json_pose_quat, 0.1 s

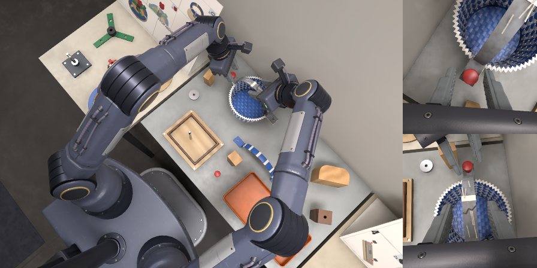R 623 64 977, 0 57 -82, 100 0 -1, 46. L 621 170 913, 19 -36 -91, -88 -47 0, 36. Base. Camera 280 -59 1805, 14 15 -98, 75 -66 0
{"right": {"position": [0.623, 0.064, 0.977], "rotation": [0.214, -0.675, -0.674, -0.210], "gripper": 0.046}, "left": {"position": [0.621, 0.170, 0.913], "rotation": [0.109, 0.839, -0.503, 0.177], "gripper": 0.036}, "base": [0.000, 0.000, 0.000]}

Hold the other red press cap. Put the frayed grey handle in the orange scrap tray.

{"right": {"position": [0.623, 0.069, 0.970], "gripper": 0.006}, "left": {"position": [0.622, 0.169, 0.908], "rotation": [0.108, 0.839, -0.503, 0.178], "gripper": 0.000}}
